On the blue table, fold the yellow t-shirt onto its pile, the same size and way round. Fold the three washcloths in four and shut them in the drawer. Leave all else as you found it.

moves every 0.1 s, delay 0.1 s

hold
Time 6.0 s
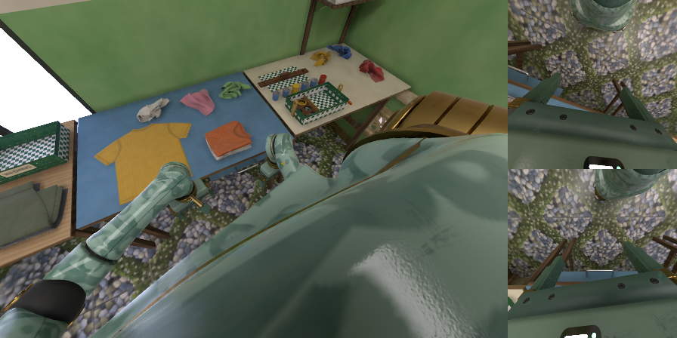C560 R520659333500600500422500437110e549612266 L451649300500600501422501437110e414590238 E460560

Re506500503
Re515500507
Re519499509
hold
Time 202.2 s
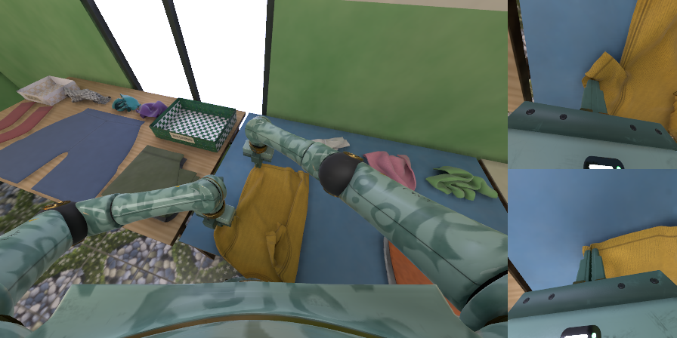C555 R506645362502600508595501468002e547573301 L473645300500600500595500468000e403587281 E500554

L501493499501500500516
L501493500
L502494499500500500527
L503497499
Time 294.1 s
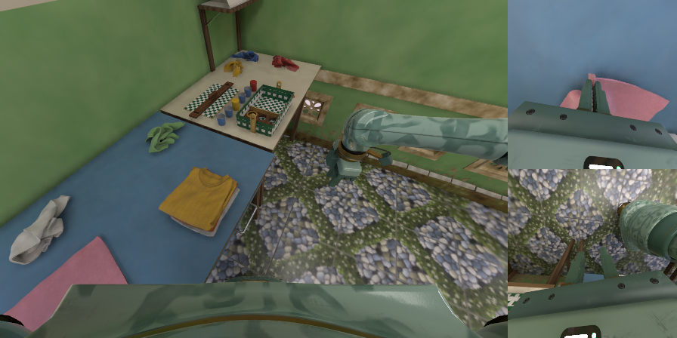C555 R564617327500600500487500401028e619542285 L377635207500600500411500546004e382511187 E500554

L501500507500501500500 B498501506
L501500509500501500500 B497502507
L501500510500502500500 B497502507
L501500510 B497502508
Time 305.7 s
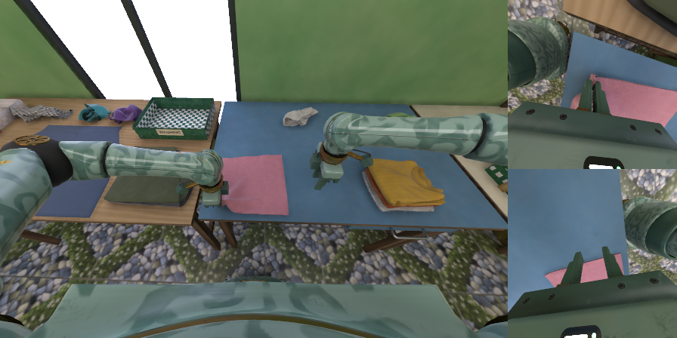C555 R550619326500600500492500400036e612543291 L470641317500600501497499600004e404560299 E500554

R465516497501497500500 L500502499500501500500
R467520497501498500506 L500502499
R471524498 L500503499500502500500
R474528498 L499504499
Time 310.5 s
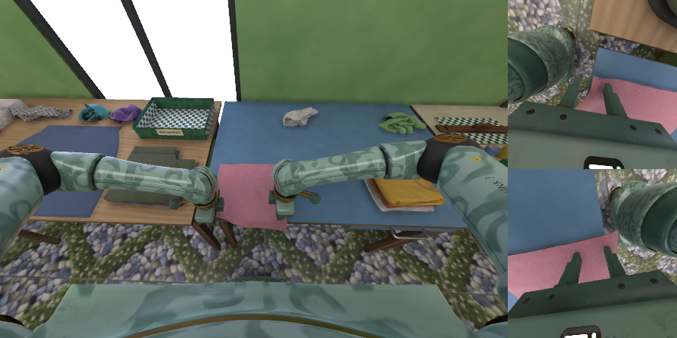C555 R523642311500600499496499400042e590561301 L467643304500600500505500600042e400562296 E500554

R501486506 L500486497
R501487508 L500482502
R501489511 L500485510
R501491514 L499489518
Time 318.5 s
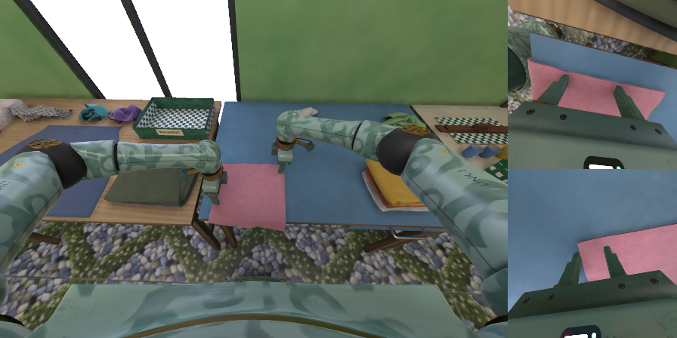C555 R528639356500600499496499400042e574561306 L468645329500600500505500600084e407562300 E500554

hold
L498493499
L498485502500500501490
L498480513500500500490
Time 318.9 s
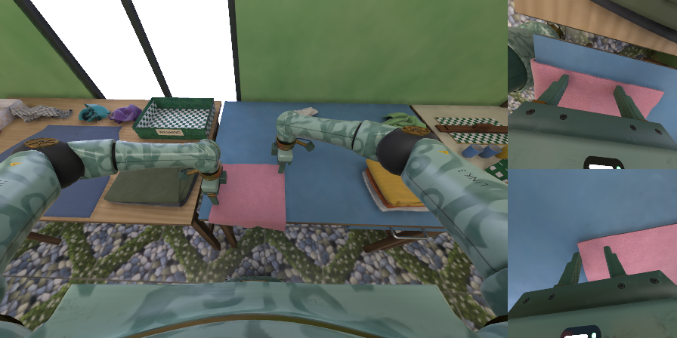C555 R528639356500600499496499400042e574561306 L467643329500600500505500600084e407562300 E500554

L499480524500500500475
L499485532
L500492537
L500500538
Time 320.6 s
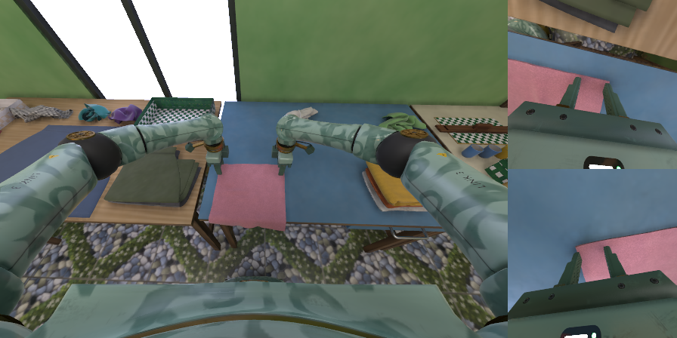C555 R529643356500600499496499400042e574563305 L467643356500600499505501600042e422563305 E500554

hold
R500500499
hold
hold
R500502500 L500501500
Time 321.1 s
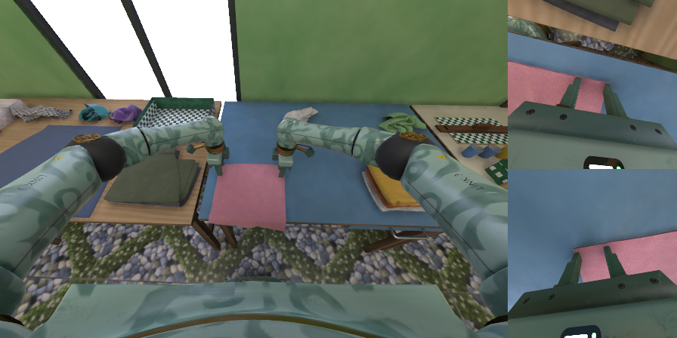C555 R529644355500600500496500400042e575564305 L467645356500600499505501600042e423564305 E500554

R500505500 L500502500
R500507499 L500502499
R500509499 L500503499
hold
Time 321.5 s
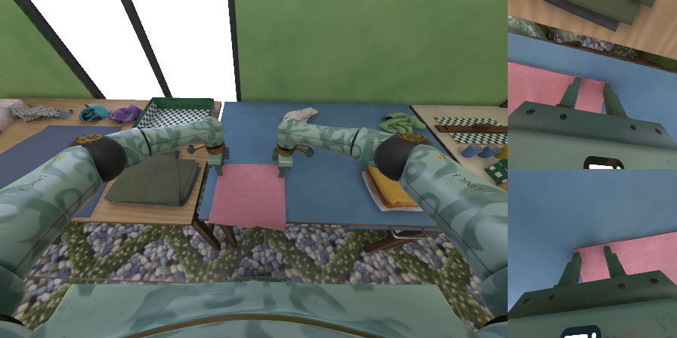C555 R529645356500600500496500400042e574564305 L467645357500600499505501600042e424564305 E500554

hold
R500508499
R500507499500500500494 L500503500500500500495
R500507498
R500507497499500500495 L500503498500500500494
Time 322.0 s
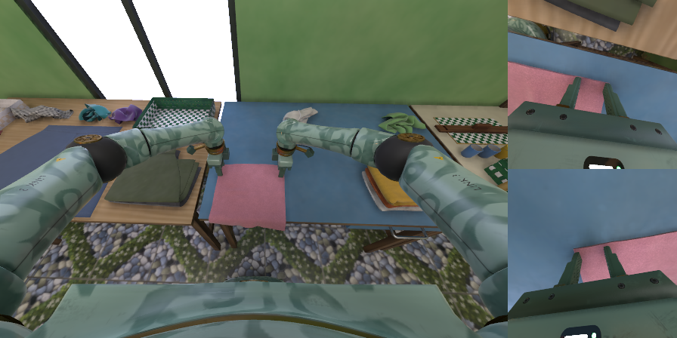C555 R529645356500600501496501400037e574564305 L467646357500600500504500600038e423564305 E500554

R500506496 L500502497
R501506496499500500496 L499502497499500500496
R501507495 L499503496
R500507495500500499495 L500503497500500500495
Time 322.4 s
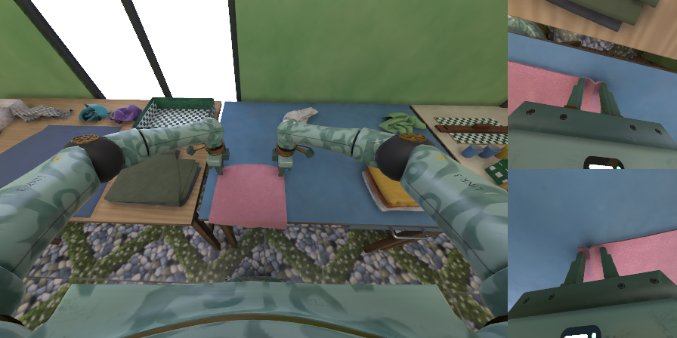C555 R529645355500600501496501400028e575564305 L467645356500600500504500600028e422564305 E500554

R500507494 L500502496
R501507494499500500495 L500502496499500500495
R501507494 L499503497
R500507495499500500496 L500503497500500501495
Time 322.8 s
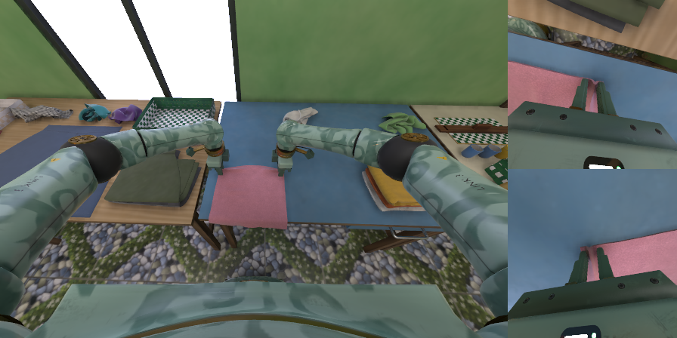C555 R529645354500600501496501400018e576564305 L467645354500600500505500600018e421564305 E500554

R500507494 L500502496
R500507494499500500495 L499503496499500500497
R501507494 L499503497
R501507494499500500497 L500502496500500500496
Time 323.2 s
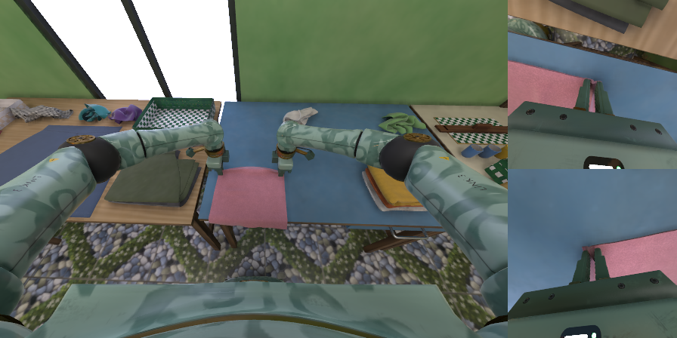C555 R529645353500600501496501400010e577564305 L467645353500600500504500600011e421564305 E500554

R501507494 L500503496
R500507494 L499503496
R500507494 L499502496
R500507494 L499503496
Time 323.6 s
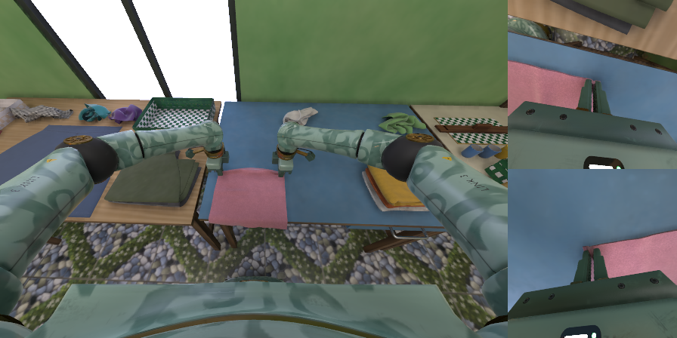C555 R529645352500600501496501400007e578564304 L467645352500600500504500600005e419564304 E500554

hold
hold
R501508496
hold
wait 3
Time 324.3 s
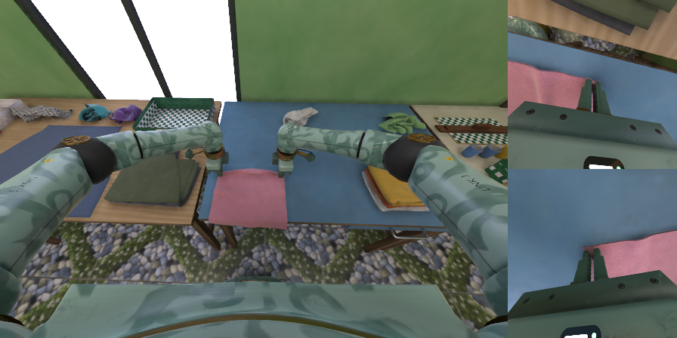C555 R529645351500600501496501400007e578564304 L467645351500600500504500600005e419564304 E500554

R500501495 L500497498
R500494493499500499500 L499491496500500500500
R500485492500500499500 L499483493501500500500
R500476490502501499500 L499477490503500500500
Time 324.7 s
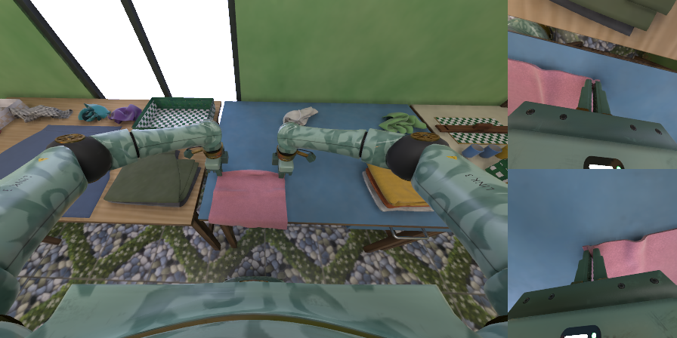C555 R529643349500600501496501400006e579563304 L467643350500600501504499600005e417563303 E500554

R499475486503500500500 L500476487504500500500
R499477483504500500500 L500478484504500500500
R498480481505500500500 L499481482505500500500
R498483478506500500500 L498484480506500500500
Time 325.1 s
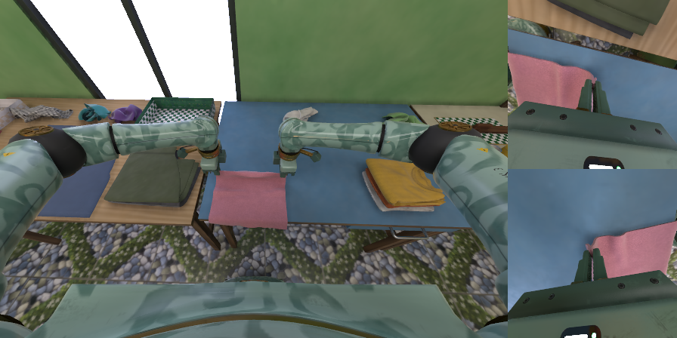C555 R528632343501600507495507400006e586557304 L466633344500600507504493600005e409557303 E500554

R498486476507500499500 L499488478507500500500
R499490474508500499500 L499491476508500500500
R499493474508500500500 L499494475509500500500
R498497474508500500500 L499497475509500499500
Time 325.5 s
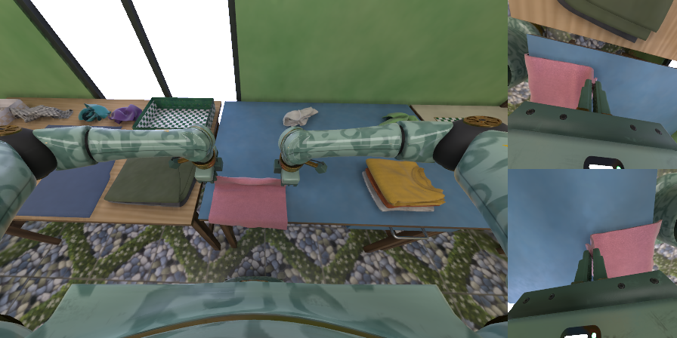C555 R527627332501598519495519402006e593553302 L466628334500598519504481598005e401554299 E500554

R498501473508500499500 L498502475508500500500
R498505473508500499500 L498506475508500500500
R499509475508500500500 L499509476508501500500
R498511476508499500500 L499510477507501500500
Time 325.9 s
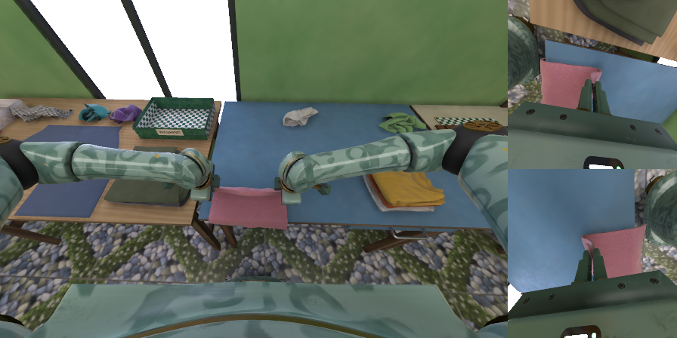C555 R526628321502595531495531405006e595554301 L465629323501595532504468595005e396556295 E500554

R498513476507499499500 L499513478507500500500
R499515477507500499500 L499515479507500500500
R499518479507500499500 L498517480507500500500
R499518481506500500500 L499518482506500500500
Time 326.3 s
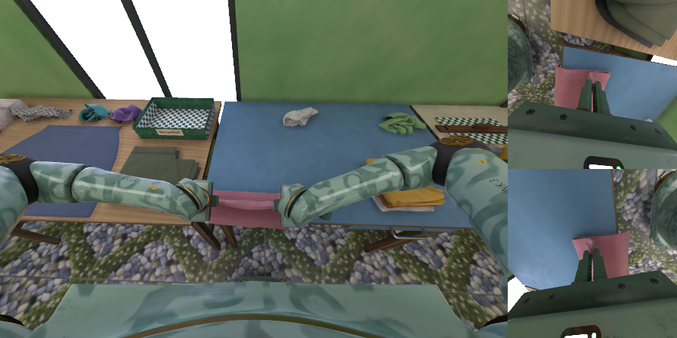C555 R526634311502591542496542409006e593561300 L465635314502591542504458591005e394563291 E500554

R499514487504500500500 L500514487504500500500
R500510492502500500500 L500509492502500500500
R500505496
L500501499
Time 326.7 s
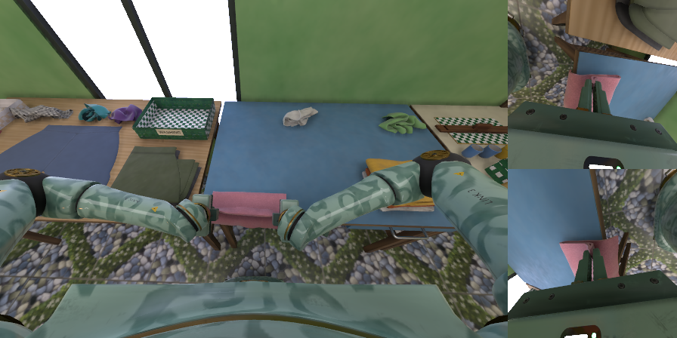C555 R525640306503588547496547412006e590568298 L464640309502588547504453588005e394569288 E500554

hold
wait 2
R501502498498500500500 L499502498498500500500e500497502
R501505496496500500500 L499504497496500500500e500496503
R500504496495500500500 L499504497495500500500
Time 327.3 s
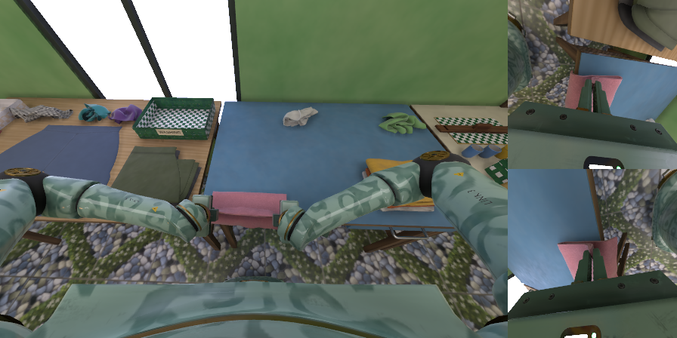C555 R525641306502589545496545411006e591569298 L464641309502589545504455589005e395569289 E500554

R500503495495500500513 L500503496495500500513
R500501495495500500500e500495502 L500501495495500500500
R500500493494500500516e500494503 L500500493495500500516
R500498490494500500500 L499499490494500500500
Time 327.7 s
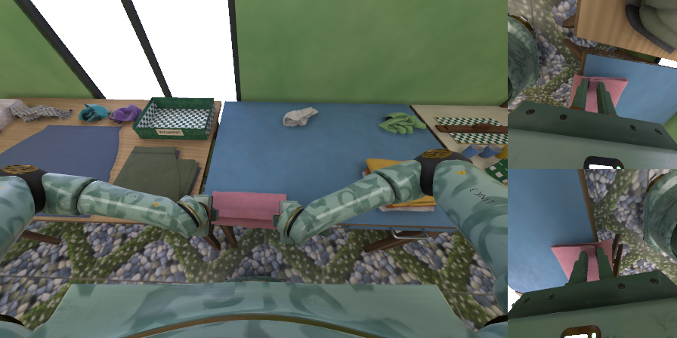C555 R525642304502593538496538407033e591568298 L464642307502592538504462592032e395568289 E500554

R500498487494500501500 L499498487493500500500
R499498486494500501500 L499498485493500501500
R499498484493500500500 L500498484494500501500
R499498484494500500500 L500499484494500500500
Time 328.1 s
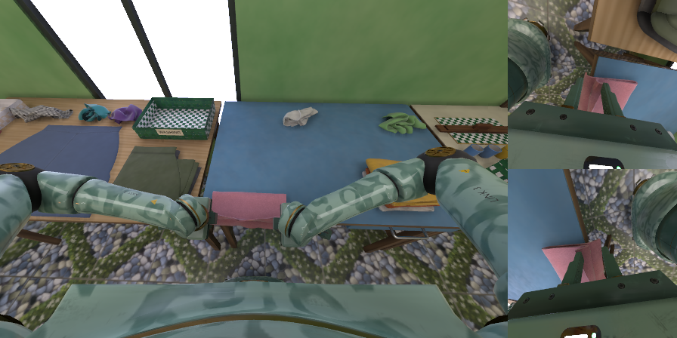C555 R525642298501596529496529404035e591567298 L464642301501596529505471596034e394567289 E500554

R500498484495500500504 L499499485495500500504
R500498484496500500500 L499498484496500500500
R500497485497500500506 L500497485497500500504
R499496486498500500500 L500495486
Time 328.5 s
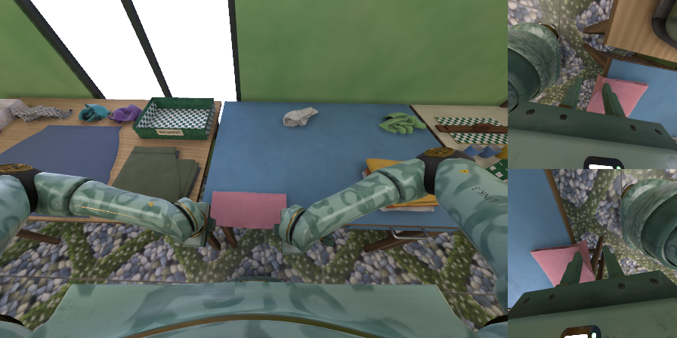C555 R525641291501598522496522403043e591567298 L463641294501598522504478597042e394567289 E500554

R499494488 L500494488
R500496493 L500496492
hold
R500500499 L500500500
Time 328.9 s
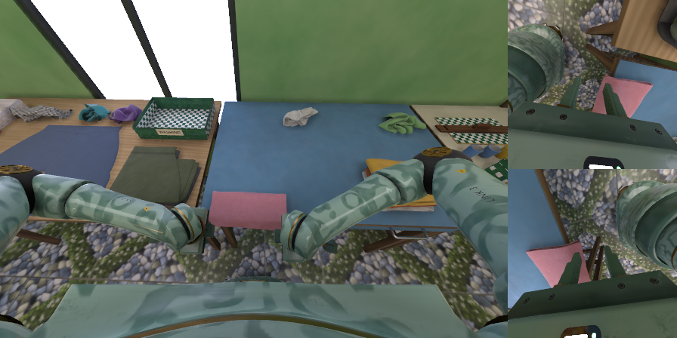C555 R525639287501598521496521402043e590567299 L463639290501598521504479598042e393567289 E500554

hold
hold
hold
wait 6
B499501497
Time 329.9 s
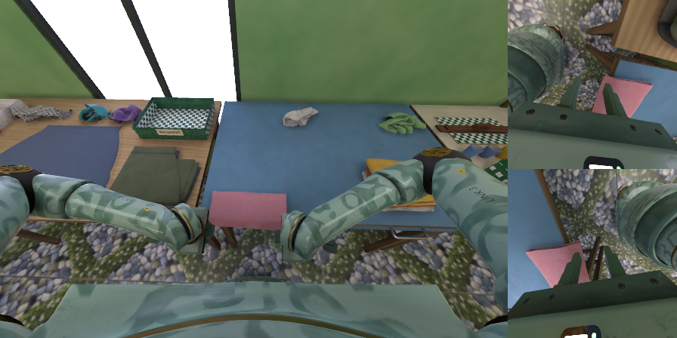C555 R525639287501598521496521402043e590567299 L463639290501598521504479598042e393567289 E500554

B495506488
B490513475
L499499498500500500500 B485520462
B481526451
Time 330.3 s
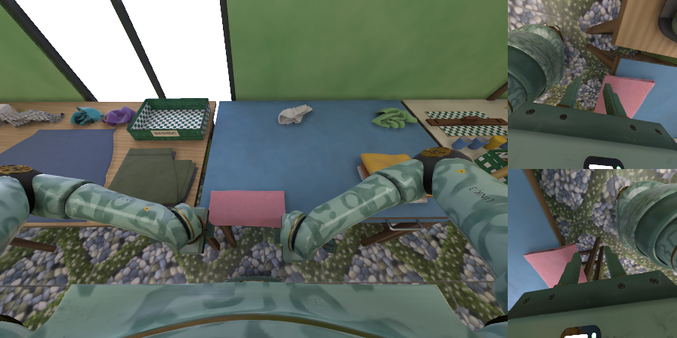C555 R525639287501598520496521402043e590567300 L463639290501598521504479598042e393567288 E500554

B478531441
B475534433
B473536430
B473537429
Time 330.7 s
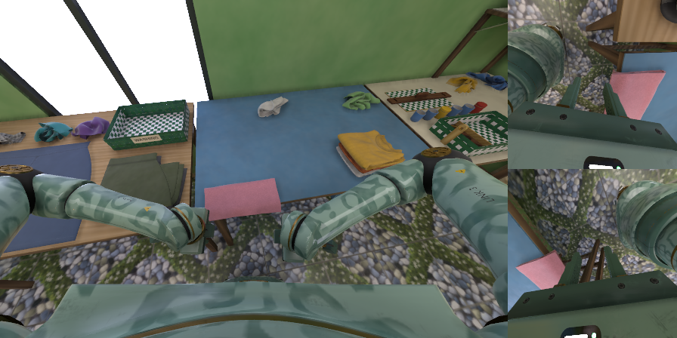C555 R525639287501598521496521402043e590567302 L463639290501598521505479598042e393567287 E500554

B474537431
B476534436
B479529444
B483523455
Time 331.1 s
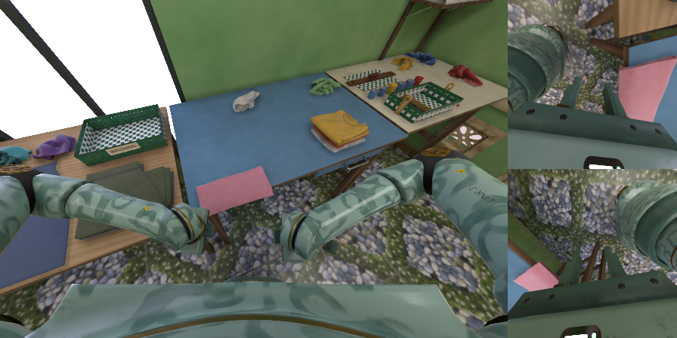C555 R525639287501598521496521402043e590567302 L463639290501598521505479598042e394567288 E500554

B487517467
B492510480
hold
hold
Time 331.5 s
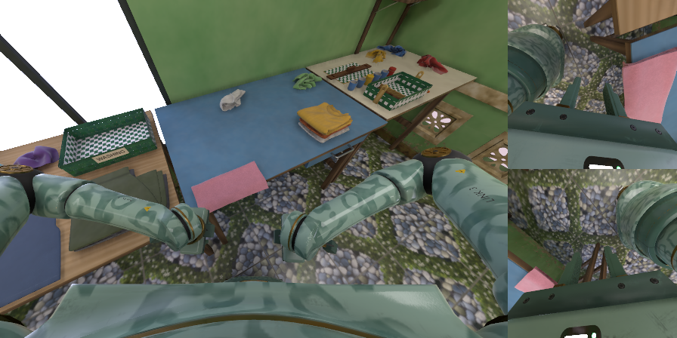C555 R525639287501598521496521402043e590567299 L463639291501598521505479598042e394567289 E500554

hold
hold
R499500502503498499500 L500497503499501501500
R498501506506495498500 L501494509498503501500
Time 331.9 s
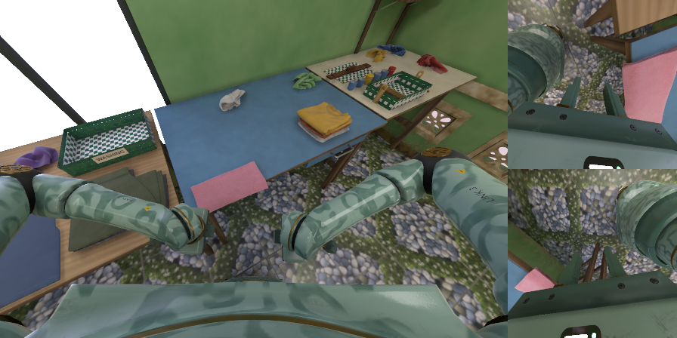C555 R525639287501598521496521402043e590567299 L463639290501598521505479598042e393567289 E500554

R498503510509493497500 L501492514498505502500
R497503511511492496500 L501491516497506502500
R498502507507494497500e487496507 L501493511498504501500
Re488486510
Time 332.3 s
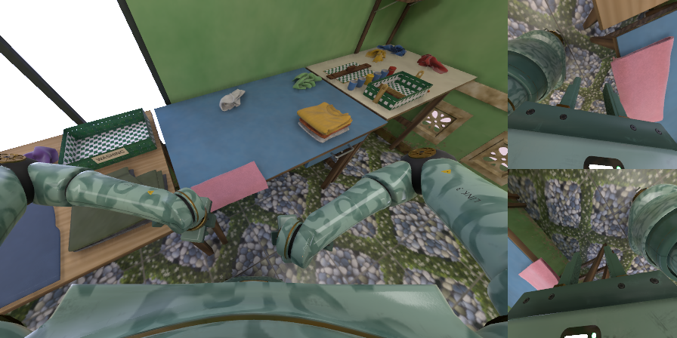C555 R524640291503594534508534406043e586569300 L464636297500598518512483598042e394563291 E500554

R500500501501500500504e488484511 L500499501500501500500
R499500505505497498500e486491508 L502497508499504501500
R498502510510493496500e484500504 L503493517498506502500
R497504514513492496500e480501504 L504491522497508503500
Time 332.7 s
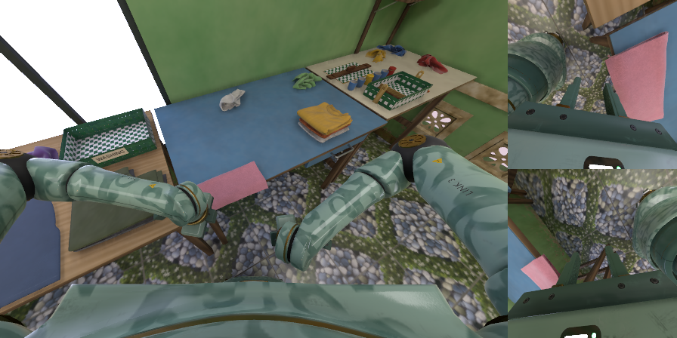C555 R523641293504592540513539409047e580564304 L464635299499599516517484597042e395561293 E500554

R496504515514492496504 L505491523496509503500
R496503516515492496500e489512497 L506492523497510502500
R496503515515492497500e497520491 L508493525497510502500
R495503515516494498500e502523489 L509494527497511502500
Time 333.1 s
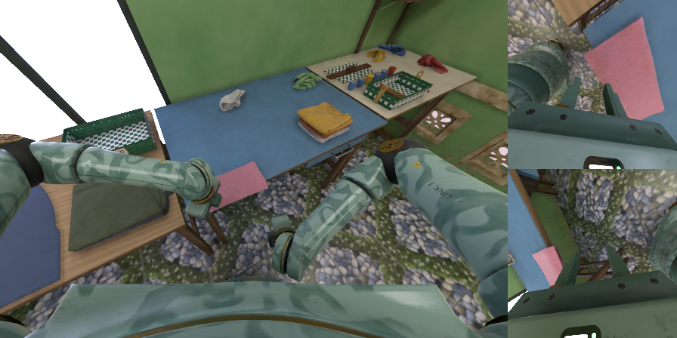C555 R521643300503580559526557422051e574566304 L467631310497599512531490594042e398557297 E500554

R495504517516495500505e504523487 L510495528498512502500
R495504517516495502500e507520487 L510497529499512502500
R496504517516496504500e507518488 L511498529499512502500
R495503517516497506500e507516489 L513499530499513501500
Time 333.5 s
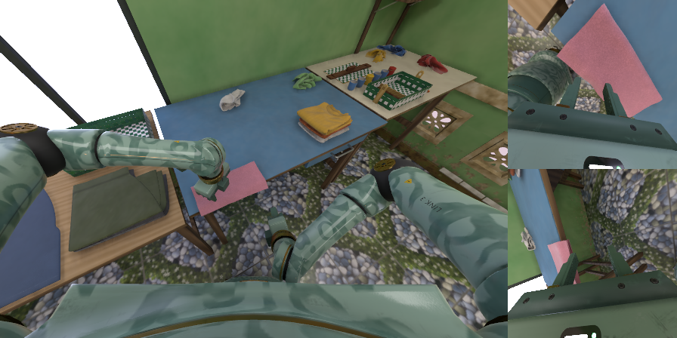C555 R519644307498564577531573440056e575575299 L471630322495599509548495587042e405555301 E500554

R495503516515497508505e506515489 L514500530500513501500
R495503516515497508500e506514489 L515502529500513501500
R496503516515497508500e504514488 L516503529500513500500
R496503515515497508500e503513488 L517504529500513500500
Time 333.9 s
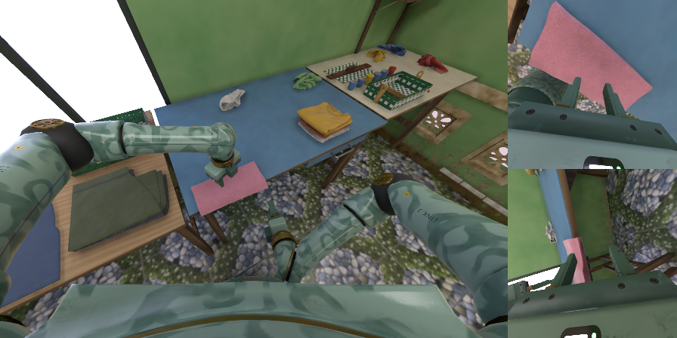C555 R517645315489544589525588460061e577582294 L478630335495600508565497576042e414555305 E500554

R495503514515497509506e502514488 L518505529501513501500
R495502514514497509500e501515487 L519507529501513501500
R496502514514497510500e500514487 L519507529500512501500
R496502514514498510500e497514486 L519507528500512501500
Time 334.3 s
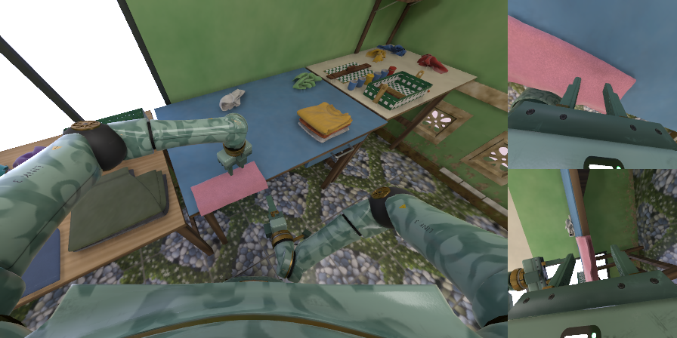C555 R515646321481521596514597482067e578588289 L486633348495600508578499562042e426558307 E500554

R496502513513498510504e496515485 L519508526501512501500
R497502509509498508500e497512488 L515507520501509500500
R498501505505498506500e499507492 L509504513501506500500
R499500502503499503500 L504502506
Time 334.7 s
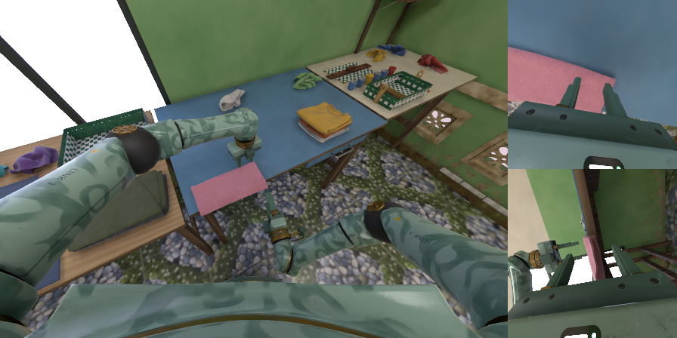C555 R513647326476502597502600499071e576594283 L493636358495600508587500549042e442561308 E500554

L501501502501501500500
L500500500
hold
hold
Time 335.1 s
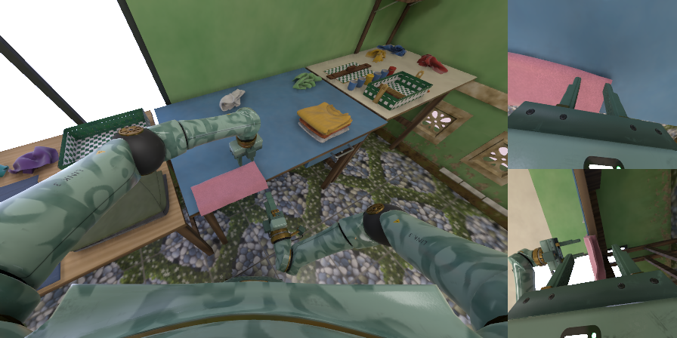C555 R513647327476500597500600500071e576595282 L493636359496600509588500547042e444562307 E500554

hold
R499499505500500500496 L502507500
R499498509500500500492 L504514501498500499503
R498498509 L505517501497500498500
R498498508 L504515500497500498500
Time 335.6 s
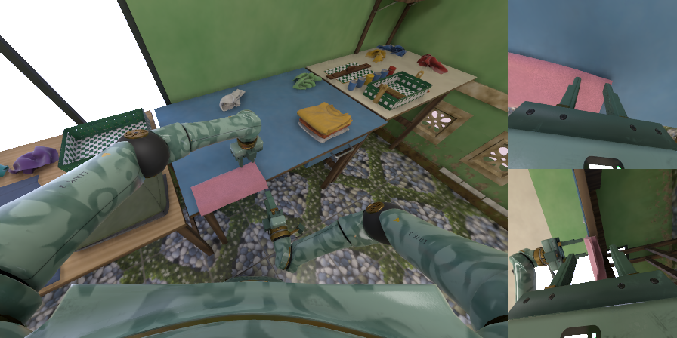C555 R513647329476500597500600501063e575595283 L494639360496600507588500548045e447564307 E500554

L502509500
hold
L500500499500500500497
hold
